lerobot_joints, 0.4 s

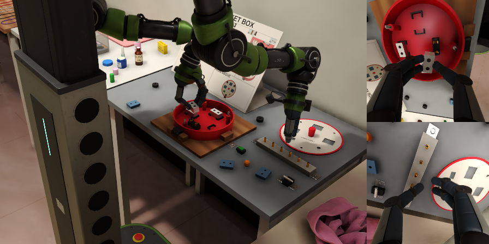R joints 3 11 65 -20 -106 -34, 463 -273 67, 6 4 -100, 86 51 7, 15, tips 0 -17 146, 12 15 146, -12 15 146. L joints -37 -5 88 13 -110 27, 327 21 93, 18 -4 -98, -96 20 -18, 16, tips 0 17 145, 12 -15 147, -12 -16 147. Torso joints 816. Base. Camera -493 -922 836, 53 65 -55, 77 -63 1
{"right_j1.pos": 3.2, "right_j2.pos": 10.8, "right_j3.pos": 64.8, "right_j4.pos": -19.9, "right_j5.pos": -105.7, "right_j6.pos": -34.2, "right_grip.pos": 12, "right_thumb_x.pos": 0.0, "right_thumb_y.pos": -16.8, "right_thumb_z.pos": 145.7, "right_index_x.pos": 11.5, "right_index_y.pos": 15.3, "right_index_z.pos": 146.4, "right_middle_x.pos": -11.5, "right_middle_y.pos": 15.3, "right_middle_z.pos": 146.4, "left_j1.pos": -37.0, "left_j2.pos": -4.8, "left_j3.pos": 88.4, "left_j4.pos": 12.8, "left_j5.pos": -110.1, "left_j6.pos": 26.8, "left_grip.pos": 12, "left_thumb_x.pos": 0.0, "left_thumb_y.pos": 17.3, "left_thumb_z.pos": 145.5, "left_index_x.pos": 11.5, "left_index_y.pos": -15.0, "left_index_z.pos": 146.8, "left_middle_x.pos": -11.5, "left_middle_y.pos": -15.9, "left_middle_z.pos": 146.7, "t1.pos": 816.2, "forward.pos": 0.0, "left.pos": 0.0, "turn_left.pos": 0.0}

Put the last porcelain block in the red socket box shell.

{"right_j1.pos": 3.2, "right_j2.pos": 10.6, "right_j3.pos": 65.1, "right_j4.pos": -19.9, "right_j5.pos": -105.7, "right_j6.pos": -34.2, "right_grip.pos": 12, "right_thumb_x.pos": 0.0, "right_thumb_y.pos": -16.7, "right_thumb_z.pos": 145.0, "right_index_x.pos": 11.5, "right_index_y.pos": 15.6, "right_index_z.pos": 146.6, "right_middle_x.pos": -11.5, "right_middle_y.pos": 15.6, "right_middle_z.pos": 146.6, "left_j1.pos": -40.7, "left_j2.pos": 10.7, "left_j3.pos": 64.4, "left_j4.pos": 22.7, "left_j5.pos": -101.9, "left_j6.pos": 40.7, "left_grip.pos": 1, "left_thumb_x.pos": 0.0, "left_thumb_y.pos": 9.0, "left_thumb_z.pos": 142.7, "left_index_x.pos": 11.5, "left_index_y.pos": -7.6, "left_index_z.pos": 144.3, "left_middle_x.pos": -11.5, "left_middle_y.pos": -9.6, "left_middle_z.pos": 144.7, "t1.pos": 816.3, "forward.pos": 0.0, "left.pos": 0.0, "turn_left.pos": 0.0}
